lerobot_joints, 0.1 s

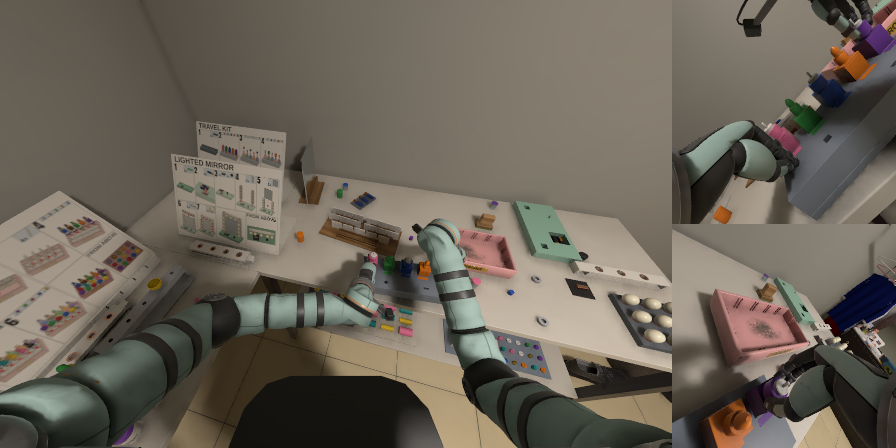R joints 20 9 -2 95 21 -132 123, 459 -328 92, 1 0 -100, 23 -97 0, 21, tips 13 22 104, 20 56 106, 5 56 105. L joints 46 8 -79 82 6 -80 110, 445 -99 54, 37 -9 -92, -90 23 -38, 0, tips 13 -41 103, 20 -40 105, 6 -43 105. Torso joints 343. Base. Head 0 45. Camera 93 0 674, 68 0 -73, 0 -100 0
{"right_j1.pos": 20.3, "right_j2.pos": 8.8, "right_j3.pos": -2.1, "right_j4.pos": 95.3, "right_j5.pos": 20.8, "right_j6.pos": -132.2, "right_j7.pos": 122.5, "right_grip.pos": 26, "right_thumb_x.pos": 13.0, "right_thumb_y.pos": 22.3, "right_thumb_z.pos": 104.5, "right_index_x.pos": 20.5, "right_index_y.pos": 56.4, "right_index_z.pos": 105.6, "right_middle_x.pos": 5.3, "right_middle_y.pos": 55.5, "right_middle_z.pos": 104.9, "left_j1.pos": 46.2, "left_j2.pos": 8.2, "left_j3.pos": -79.3, "left_j4.pos": 81.7, "left_j5.pos": 6.0, "left_j6.pos": -79.7, "left_j7.pos": 110.1, "left_grip.pos": 0, "left_thumb_x.pos": 12.7, "left_thumb_y.pos": -41.3, "left_thumb_z.pos": 102.8, "left_index_x.pos": 19.9, "left_index_y.pos": -40.3, "left_index_z.pos": 104.9, "left_middle_x.pos": 5.8, "left_middle_y.pos": -42.5, "left_middle_z.pos": 104.9, "t1.pos": 343.5, "forward.pos": 0.0, "left.pos": 0.0, "turn_left.pos": 0.0, "pan.pos": 0.1, "tilt.pos": 45.0}

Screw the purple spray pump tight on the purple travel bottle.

{"right_j1.pos": 20.6, "right_j2.pos": 8.6, "right_j3.pos": -2.2, "right_j4.pos": 94.7, "right_j5.pos": 20.7, "right_j6.pos": -132.5, "right_j7.pos": 122.5, "right_grip.pos": 28, "right_thumb_x.pos": 13.1, "right_thumb_y.pos": 21.7, "right_thumb_z.pos": 104.4, "right_index_x.pos": 20.4, "right_index_y.pos": 57.1, "right_index_z.pos": 105.4, "right_middle_x.pos": 5.6, "right_middle_y.pos": 56.2, "right_middle_z.pos": 104.8, "left_j1.pos": 46.2, "left_j2.pos": 8.2, "left_j3.pos": -79.5, "left_j4.pos": 81.1, "left_j5.pos": 6.0, "left_j6.pos": -79.1, "left_j7.pos": 110.2, "left_grip.pos": 0, "left_thumb_x.pos": 13.7, "left_thumb_y.pos": -46.3, "left_thumb_z.pos": 100.8, "left_index_x.pos": 18.8, "left_index_y.pos": -37.4, "left_index_z.pos": 104.0, "left_middle_x.pos": 4.7, "left_middle_y.pos": -37.5, "left_middle_z.pos": 103.0, "t1.pos": 343.2, "forward.pos": 0.0, "left.pos": 0.0, "turn_left.pos": 0.0, "pan.pos": 0.1, "tilt.pos": 45.0}
